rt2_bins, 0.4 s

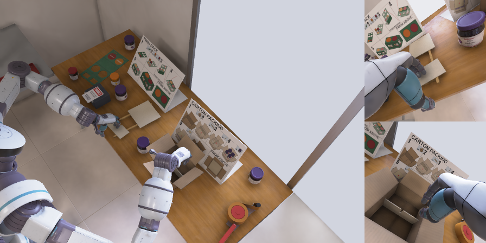R 788 -336 194, 4 1 -100, 100 8 4, 16, tips 21 40 154, 30 76 154, 6 77 154. L 643 146 40, -5 0 -100, -100 -7 5, 80, tips 21 -8 153, 29 -109 155, 6 -108 155. Base. Camera 244 -902 1828, 37 39 -84, 77 -63 5

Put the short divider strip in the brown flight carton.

0 128 128 128 128 128 128 220 128 128 128 128 128 128 128 128 128 158 123 129 128 117 126 80 128 128 128 128 128 128 128 127 128 128 128 128
